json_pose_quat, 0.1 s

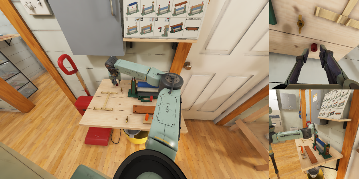R 748 397 48, 34 21 -91, -53 85 0, 35. Base. Head 21 43. Camera 233 30 539, 68 26 -69, 36 -93 0
{"arm": {"position": [0.748, 0.397, 0.048], "rotation": [0.199, -0.268, 0.941, 0.057], "gripper": 0.035}, "base": [0.000, 0.000, 0.000], "head": [0.369, 0.758]}

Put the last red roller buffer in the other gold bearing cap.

{"arm": {"position": [0.751, 0.399, 0.034]}, "head": [0.367, 0.756]}
